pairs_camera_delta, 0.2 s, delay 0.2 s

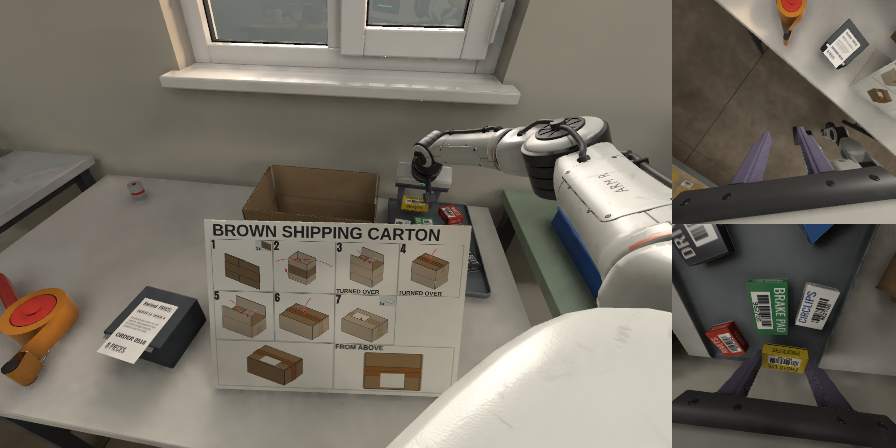R 230 -64 901, 10 37 93, -98 -14 16, 74. L -416 187 153, 0 76 65, 78 -40 48, 49. Base. Head -38 40. Camera 578, 0 -76 -65

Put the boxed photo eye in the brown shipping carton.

R: position x=-7 y=-14 z=-16 rotation rx=+0.0 ry=-1.0 rz=-0.8 grip=-8 | base forward=+0 left=+0 turn_left=+0.0
